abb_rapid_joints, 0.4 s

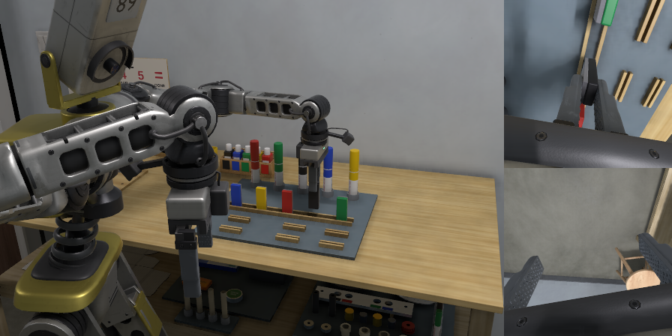R joints 9 110 12 120 118 -98 32, 301 -364 1127, 0 0 -100, 0 100 0, 110. L joints 73 53 -73 86 -100 93 14, 493 316 929, 0 0 -100, -30 -95 0, 15. Torso joints 426. Base. Camera 423 -987 1524, -7 92 -38, 100 6 -4
T_ROB_R: MoveAbsJ [9.3,109.6,12.4,119.8,118.0,-98.3,32.4], vmax, fine, tool0;
T_ROB_R: g_MoveTo 110.0;
T_ROB_L: MoveAbsJ [72.8,53.2,-72.8,86.4,-100.4,92.6,13.8], vmax, fine, tool0;
T_ROB_L: g_MoveTo 15.1;
Set_torso [425.6];
Set_base [0.0,0.0,0.0];

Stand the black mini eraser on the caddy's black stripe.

T_ROB_R: MoveAbsJ [9.3,109.8,12.5,119.7,118.2,-98.4,32.4], vmax, fine, tool0;
T_ROB_L: MoveAbsJ [82.6,58.0,-70.9,88.6,-94.3,102.7,12.1], vmax, fine, tool0;
T_ROB_L: g_MoveTo 8.9;
Set_torso [424.7];
Set_base [-0.2,0.0,0.0];
